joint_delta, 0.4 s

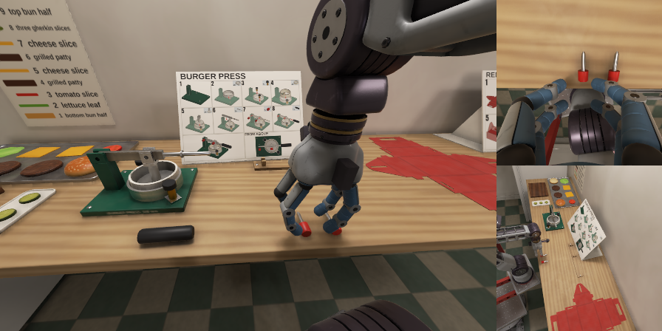R joints 5 -35 136 1 78 100, 488 -14 63, 1 1 -100, -27 -96 -1, 35, tips 18 -26 146, 18 25 146, -18 26 146, -18 -26 146. Torso joints 176. Base. Head -21 31. Camera 333 158 291, 80 -31 -51, -36 -93 0

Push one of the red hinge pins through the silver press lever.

R511496505493501504501t500500500i500500500m500500500r500500500
